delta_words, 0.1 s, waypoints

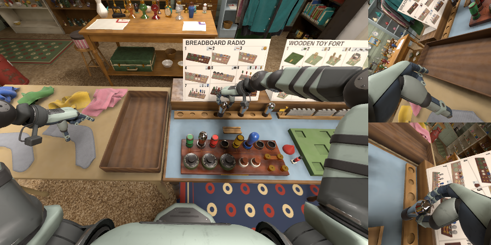R 196 487 471, 0 100 1, -77 0 64, 33, tips 12 16 105, 20 62 106, 5 61 105, -8 34 50. L -370 422 280, 0 100 0, -52 0 -86, 61, tips 12 11 103, 13 -89 104, 5 -36 62, -9 -34 55. Base. Camera 1396, 1 81 59, 100 -1 0

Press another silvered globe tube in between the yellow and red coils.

R up 12 near 49 cw 7 close 15t502517496i499491498m500494498r500500499 L right 1 away 1 cw 1 open 1t500500500i500499500m500500500r500500500 B500500500
